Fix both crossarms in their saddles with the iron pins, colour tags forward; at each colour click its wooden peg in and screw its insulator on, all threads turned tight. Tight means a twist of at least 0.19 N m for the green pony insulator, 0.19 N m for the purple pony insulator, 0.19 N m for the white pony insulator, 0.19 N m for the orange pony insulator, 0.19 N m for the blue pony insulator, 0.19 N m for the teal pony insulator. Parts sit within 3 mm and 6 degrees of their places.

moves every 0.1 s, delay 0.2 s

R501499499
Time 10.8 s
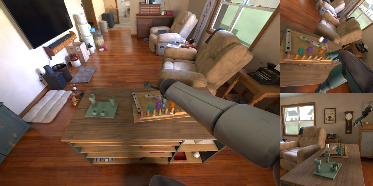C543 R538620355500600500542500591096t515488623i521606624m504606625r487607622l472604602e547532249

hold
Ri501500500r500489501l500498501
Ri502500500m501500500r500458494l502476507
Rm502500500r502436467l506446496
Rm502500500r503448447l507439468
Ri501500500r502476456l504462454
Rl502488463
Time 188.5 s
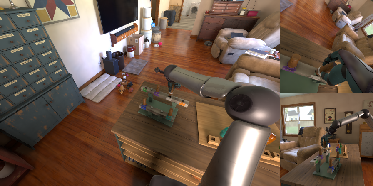C543 R558630395501600499564500577018t516532623i524564625m506566625r490543556l478542551e568551291

R500507497
R500509497502501500500
R500509498
R500508498
R501507499500500500500
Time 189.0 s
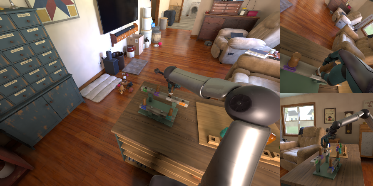C543 R558631395501600500564499577018t516532623i524564625m506566625r490543556l478542551e567551291

R501505499
hold
hold
hold
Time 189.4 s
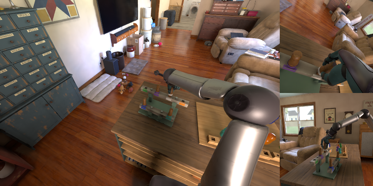C543 R558634395501600501565499576018t516532623i524564625m506566625r490543556l478542551e567551292

R500502498
R500506498
R500509498
R501511499
R501513498
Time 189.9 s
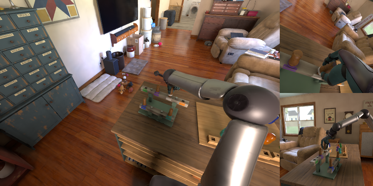C543 R558635395501600501564499577018t516532623i524564625m506566625r490543556l478542551e567552292

R501515499
R500514498
R501516498
R501516498
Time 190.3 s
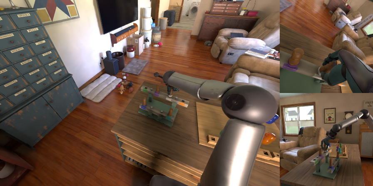C543 R558638395501600501564498576018t516532623i524564625m506566625r490543556l478542551e567552293

R501513498t503532485
hold
Rm499483493
hold
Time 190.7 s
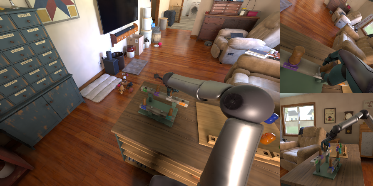C543 R558640395501600502564498577018t516532623i524564625m506566624r490543556l478542551e567553294

Rt504533485
R501506498t502517494i499492498m500491497
R501505498t501500500i501500500m501500500
R501503498t500498500i500502500m501502500
R500502498t500496500i500504500m500504500
R500490499t500490500i500509500m500509500r500499502l500499501
R500473498t500489500i499510500m500510500r501496503l501497503
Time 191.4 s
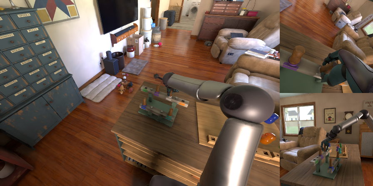C543 R558640395501600501564499576022t516530624i525566625m506567625r490543556l478542551e567553294

R503454497501501500500t500492501i500505501m500505501r500499505l501498505
R507443495500502500500m500500501r500499504e502487482
R519450489500506500500t500488500i500510500m500509500r500502505e505486480
R537470480500512500500i500512500m500511500r500499505l500501503e508487479
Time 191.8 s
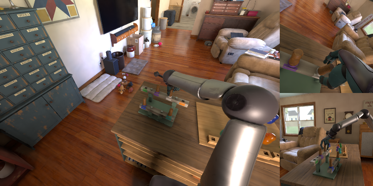C543 R558634394501600501565499576041t515519624i524575625m506577625r490540559l478539554e566551291

R553492471500517500500t500490500e508488478
R562506466500520500500r500499503l500500502e509490479
R564512465500521501500l500500501
R564515465500522501500
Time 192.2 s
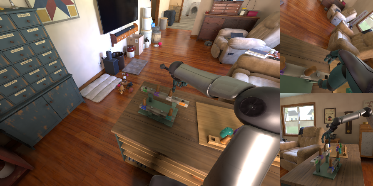C543 R567622389501600501572498569062t515509624i524586626m506586625r490540565l478540557e568546284

R564516465500522500500l500500501
R564517465500521500500
R563518465500521500500e512500493
R564518465499521500500l501499501e514502495
